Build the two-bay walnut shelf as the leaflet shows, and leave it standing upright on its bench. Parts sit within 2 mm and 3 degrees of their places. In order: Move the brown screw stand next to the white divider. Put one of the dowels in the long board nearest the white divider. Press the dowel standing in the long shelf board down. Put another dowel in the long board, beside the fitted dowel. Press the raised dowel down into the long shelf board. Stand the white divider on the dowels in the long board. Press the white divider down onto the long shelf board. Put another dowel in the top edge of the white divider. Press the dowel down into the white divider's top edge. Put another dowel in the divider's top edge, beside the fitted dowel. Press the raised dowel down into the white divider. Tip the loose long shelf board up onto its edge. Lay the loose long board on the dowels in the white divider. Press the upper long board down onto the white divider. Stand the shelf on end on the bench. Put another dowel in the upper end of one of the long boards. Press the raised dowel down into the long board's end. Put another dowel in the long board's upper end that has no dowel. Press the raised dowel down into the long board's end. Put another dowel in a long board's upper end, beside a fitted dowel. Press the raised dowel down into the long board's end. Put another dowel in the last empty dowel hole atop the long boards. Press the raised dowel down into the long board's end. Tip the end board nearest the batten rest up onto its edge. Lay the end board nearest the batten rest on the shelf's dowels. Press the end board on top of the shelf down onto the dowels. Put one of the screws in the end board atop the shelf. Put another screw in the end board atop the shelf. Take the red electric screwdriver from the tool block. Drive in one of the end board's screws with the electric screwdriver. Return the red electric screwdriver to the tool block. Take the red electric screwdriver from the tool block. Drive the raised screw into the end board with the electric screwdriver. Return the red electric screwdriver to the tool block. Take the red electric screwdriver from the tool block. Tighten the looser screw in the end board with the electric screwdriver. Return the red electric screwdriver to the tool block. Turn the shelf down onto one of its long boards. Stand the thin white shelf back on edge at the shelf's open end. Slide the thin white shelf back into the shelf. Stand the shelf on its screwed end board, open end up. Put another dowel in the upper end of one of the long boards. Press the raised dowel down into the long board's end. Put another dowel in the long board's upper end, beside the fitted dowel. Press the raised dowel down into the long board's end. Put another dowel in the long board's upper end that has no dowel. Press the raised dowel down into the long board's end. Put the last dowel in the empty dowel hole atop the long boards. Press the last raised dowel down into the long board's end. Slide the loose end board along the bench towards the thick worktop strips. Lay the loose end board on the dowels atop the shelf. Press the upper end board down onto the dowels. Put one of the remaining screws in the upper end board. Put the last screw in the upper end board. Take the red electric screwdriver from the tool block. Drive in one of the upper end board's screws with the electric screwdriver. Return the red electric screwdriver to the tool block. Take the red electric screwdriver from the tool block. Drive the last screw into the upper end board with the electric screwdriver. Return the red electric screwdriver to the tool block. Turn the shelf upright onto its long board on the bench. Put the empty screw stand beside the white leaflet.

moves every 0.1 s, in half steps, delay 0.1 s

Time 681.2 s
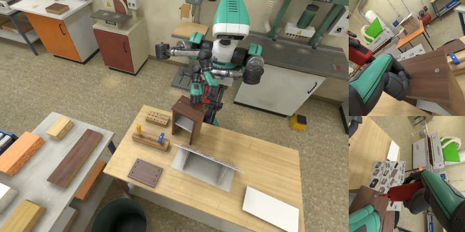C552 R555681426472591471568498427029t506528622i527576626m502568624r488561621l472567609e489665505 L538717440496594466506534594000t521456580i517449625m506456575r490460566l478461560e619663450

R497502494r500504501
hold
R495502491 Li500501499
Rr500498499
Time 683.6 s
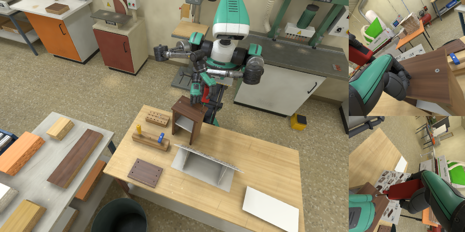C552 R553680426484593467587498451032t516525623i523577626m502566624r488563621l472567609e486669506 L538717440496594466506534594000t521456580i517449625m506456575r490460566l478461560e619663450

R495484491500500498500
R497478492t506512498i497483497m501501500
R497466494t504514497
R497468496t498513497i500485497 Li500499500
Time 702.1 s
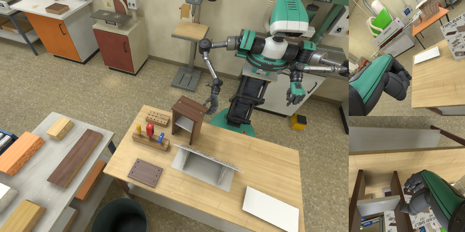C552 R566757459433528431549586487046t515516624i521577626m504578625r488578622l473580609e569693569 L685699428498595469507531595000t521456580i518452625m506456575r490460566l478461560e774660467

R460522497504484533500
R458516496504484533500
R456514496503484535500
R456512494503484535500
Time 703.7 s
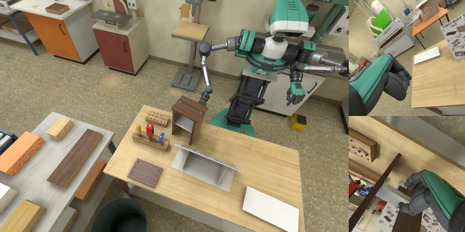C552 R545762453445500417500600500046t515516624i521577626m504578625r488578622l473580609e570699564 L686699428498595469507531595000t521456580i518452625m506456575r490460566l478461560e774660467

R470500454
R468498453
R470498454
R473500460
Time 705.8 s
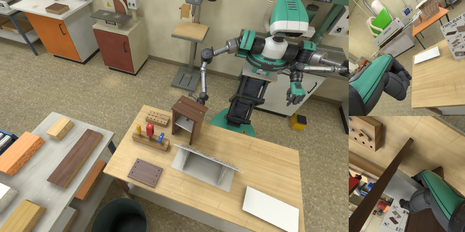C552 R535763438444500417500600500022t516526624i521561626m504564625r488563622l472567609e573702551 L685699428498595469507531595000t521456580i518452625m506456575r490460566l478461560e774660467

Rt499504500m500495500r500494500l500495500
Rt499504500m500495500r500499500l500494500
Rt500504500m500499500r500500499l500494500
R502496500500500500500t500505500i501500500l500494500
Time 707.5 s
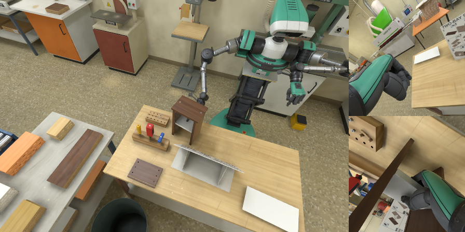C552 R535763438445500417499600501009t515535624i521559625m502559625r487559621l472558610e573702550 L685699428498595469507531595000t521456580i518452625m506456575r490460566l478461560e774660467

R502498500
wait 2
R511492493503500504500
R522486489508500513500
R531478480512498518500
R535472476513500522500t506546470i499471485m503482491
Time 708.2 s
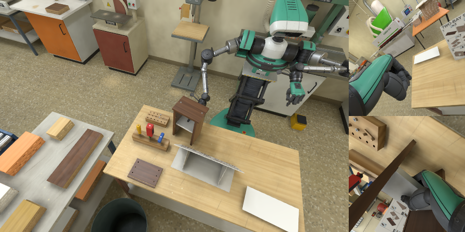C552 R538762436445501417491599508009t517537623i521561625m502560626r488559621l472556610e573702548 L685700428498595469508531595000t521456580i518452625m506456575r490460566l478461560e774660467

R538468475513500524500e509490463
R537468477513500526500t504543471i499467483l501499499e511492463
R537470477513500526500t503542472i500465482m505481490
R537474477513500524500
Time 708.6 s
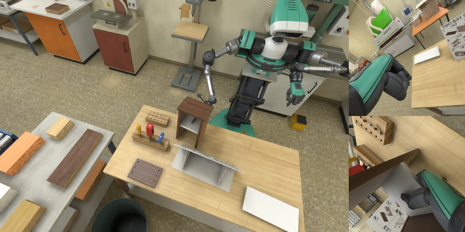C552 R546758431445501417473595518007t519540622i519565626m500559625r488556620l473554608e576701540 L685700427498595469507531595000t521456580i518452625m506456575r490460566l478461560e774660467

R538480475515500524500
R540486475515500524500t501541473i500463481r501496499
R542486475515500524500
R539486479515500524500
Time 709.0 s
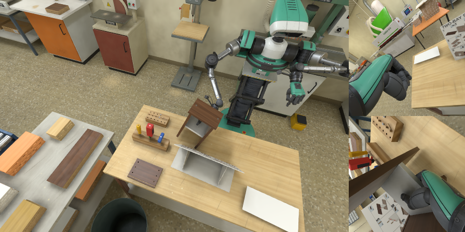C552 R553756425445501417457586529007t518539622i520564626m500559626r487557621l473555609e581702531 L685700427498595469507531595000t521456580i518452625m506456575r490460566l478461560e774660467

R528476486510500517500
R517460494505500509500
R506446499t501541473m505480489l500498500
R502446502i500465482r501493498l501496499
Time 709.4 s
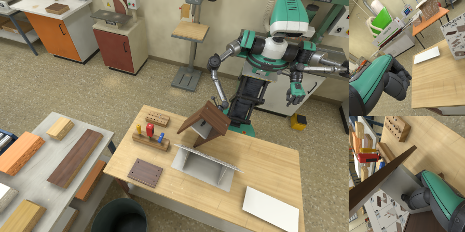C552 R557750423445501417450580534008t516538623i520562626m501560626r487559622l472558610e583701528 L685700427498595470507530595000t521456580i518452625m506456575r490460566l478461560e774660467

R501462504
Rt502543472i499468483m499481490r501492497l503494498
R504492501i499470484m498483491l503493498
Rt505546471i499472486
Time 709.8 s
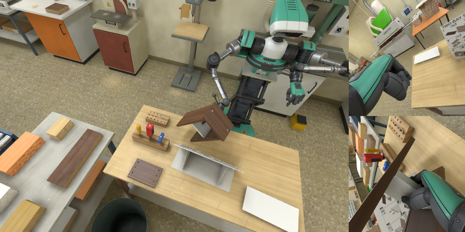C552 R557746423445501417450579534010t512534624i521558624m503559625r487560622l472559610e582699529 L685700427498595469507531595000t521456580i518452625m506456575r490460566l478461560e774660467

hold
R502492502496500497500t507548470i499475487
R503492504494496499500
R507494507490490501500
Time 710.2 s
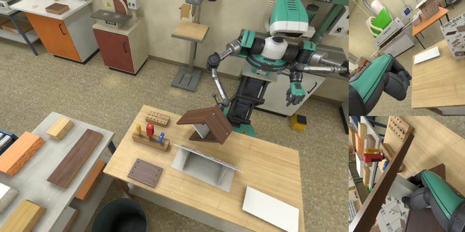C552 R557746423446500416449580533010t512534624i520557624m505559625r487560622l472559610e581699529 L685700427498595470507531595000t521456580i518452625m506456575r490460566l478461560e774660467

R513498510491484505500
R519500511496482512500t508548470m500484493l504492497
R523504509502482518500
R525508509507486521500
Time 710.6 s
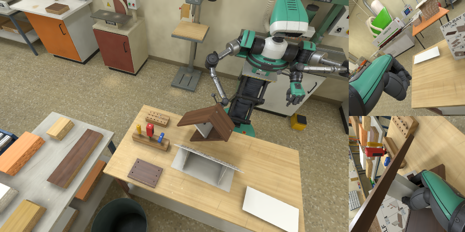C552 R561748424456495410439575526010t512534624i520557624m506559625r488560622l473560610e579700533 L685700427498595469507531595000t521456580i518452625m506456575r490460566l478461560e774660467

R527510508511490524500t509548470l504493498
R527512508511490524500
R525516507511490524500
R525518507511492524500i499476488l503493497
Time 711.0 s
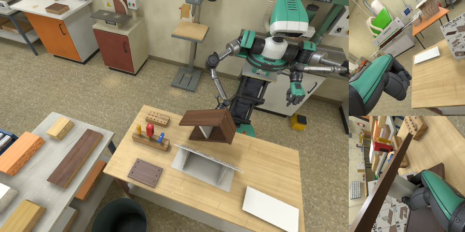C552 R566752425465497407424560527010t512534624i521557624m507559626r488561622l473561610e581702531 L685700427498595470507531595000t521456580i518452625m506456575r490460566l478461560e774660467

R525520507509492523500
R525522507509492523500
R525528507509490523500t511549469m498485493l503495498
R527532508509490523500e518514482
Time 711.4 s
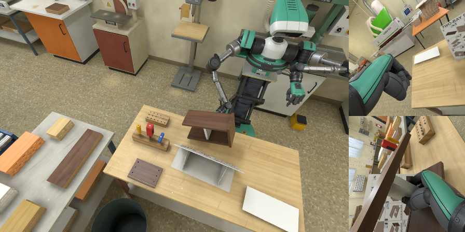C552 R572759426471499404413541526010t511533624i521556624m506559626r488561622l473562609e584705528 L685700427498595469507531595000t521456580i518452625m506456575r490460566l478461560e774660467

R525530507507492521500i499478489
R521524507506494517500t513549469l502495498
R513516506503496508500
R507504505
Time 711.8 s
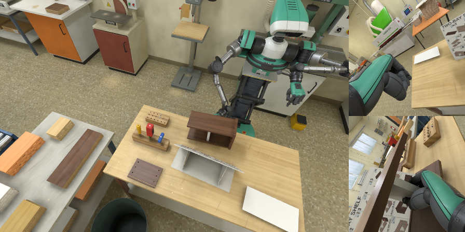C552 R576766427476501403406527523010t509533624i520555624m504559626r487562622l473564609e588709526 L685700427498595470507531595000t521456580i518452625m506456575r490460566l478461560e774660467

R502494502t516549468i499480490r501490496l501495499
hold
hold
R502492502499500496500
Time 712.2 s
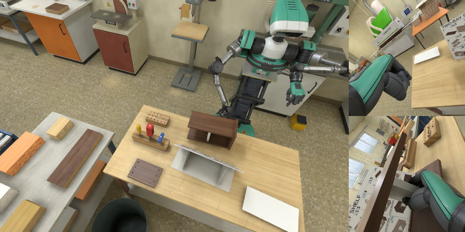C552 R576766427476501403406527523009t510533624i522555624m504559626r487563622l473565609e588709525 L685700427498595469507531595000t521456580i518452625m506456575r490460566l478461560e774660467

Rt517550467i498481490r501491497l501494498
hold
hold
hold
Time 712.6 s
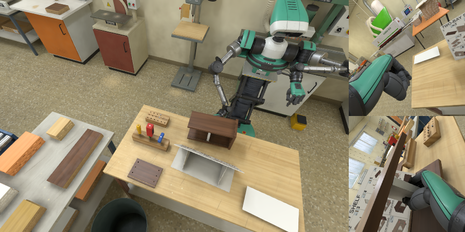C552 R576766427476501403407527523010t510533624i521555624m504559626r487563622l473564608e588709526 L685700427498595470507531595000t521456580i518452625m506456575r490460566l478461560e774660467

Rt518550467l500495499
hold
R502494502
R502504502496502497500t519550466l500494499
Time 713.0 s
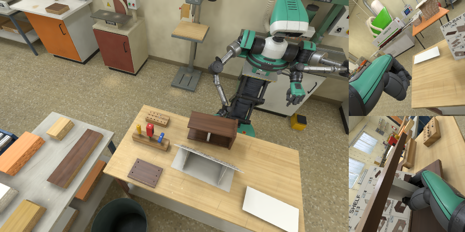C552 R576766427476501403407527523010t510533624i521556624m504559626r487562622l473564608e588709526 L685700427498595470507531595000t521456580i518452625m506456575r490460566l478461560e774660467

R502514502496504499500
R502522502496504499500
R500520502496504499500
R500518502
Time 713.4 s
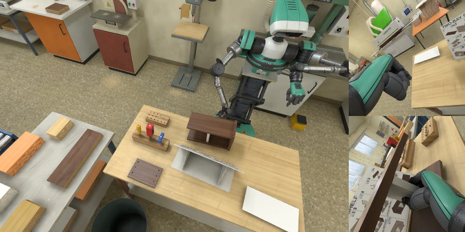C552 R575772427474499404407526525010t511533624i521556624m504559626r487562622l473563608e592713524 L685700427498595470507531595000t521456580i518452625m506456575r490460566l478461560e774660467

R501514504498502498500
R501510504498502498500
R502508502
R502502502
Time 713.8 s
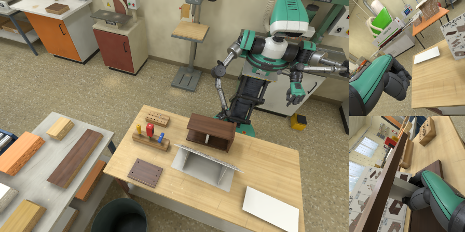C552 R575775427472499404407525526010t511533624i521555624m504559626r488563622l473564609e594716523 L685700427498595469507531595000t521456580i518452625m506456575r490460566l478461560e774660467

hold
R502496502
hold
R502500502500500498500t517542477i499486494m501489495r500493498l500495499 L502494502
Rt506515495i499495498m500496498r500498499l500498500 L502478502
